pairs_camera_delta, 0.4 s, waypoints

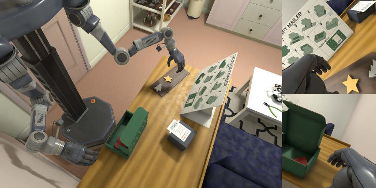R -247 279 786, 38 35 85, 85 22 -47, 67, tips 15 6 124, 21 88 126, 4 88 125, -12 89 122, -28 90 108. L 219 -175 1082, -3 54 84, -74 -58 34, 59, tips 15 -10 124, 21 -83 126, 4 -84 125, -13 -84 122, -27 -86 109. Base. Camera 933, 3 -54 -84

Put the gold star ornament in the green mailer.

R: position x=+0 y=+0 z=+0 grip=+1 thumb thumb_x=+0 thumb_y=+0 thumb_z=+0 index index_x=+0 index_y=+0 index_z=+0 middle middle_x=+0 middle_y=+0 middle_z=+0 ring ring_x=+0 ring_y=+0 ring_z=+0 little little_x=+0 little_y=+0 little_z=+0 | L: position x=-13 y=+58 z=+83 rotation rx=+0.0 ry=-2.6 rz=-4.1 grip=+1 thumb thumb_x=+0 thumb_y=+0 thumb_z=+0 index index_x=+0 index_y=+0 index_z=+0 middle middle_x=+0 middle_y=-1 middle_z=+0 ring ring_x=+0 ring_y=+1 ring_z=+0 little little_x=+0 little_y=+0 little_z=+0 | base forward=+0 left=+0 turn_left=+0.0
